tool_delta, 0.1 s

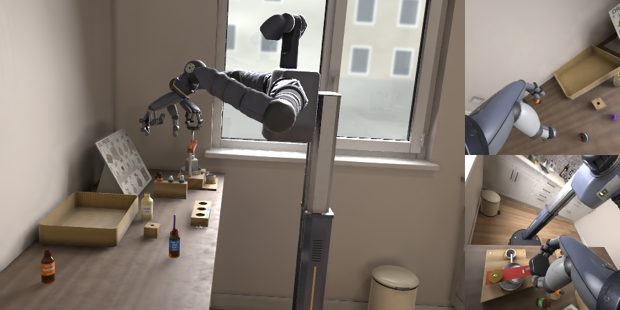R -175 385 2295, 0 100 0, 81 0 -59, 44, tips 15 16 124, 24 75 125, 6 75 125, -10 43 56, -22 42 51. L -213 268 1464, 0 100 0, 100 0 2, 73, tips 15 -3 125, 24 -91 126, 7 -91 125, -10 -40 66, -22 -39 59. Base. Camera 682, 1 22 98, 100 -6 0

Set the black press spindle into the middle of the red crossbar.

R500501516500500500485t501521496i499489498m500488497r500500500l501499501 L500500500500500500501t500501500i500500500m500500500r500500500l500500500 B500500500
